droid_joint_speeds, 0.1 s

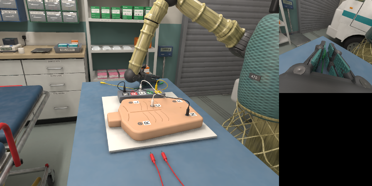R joints 123 15 -7 102 143 90 170, 498 -480 29, -89 -36 -29, -37 93 0, 11. Torso joints 565. Base. Camera 1009 591 435, -32 -86 -40, -94 33 3

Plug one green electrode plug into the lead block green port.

[0.05, 0.00, -0.01, 0.02, 0.00, 0.02, -0.02, 1.00, 0.002, 0.000, 0.000, 0.00]
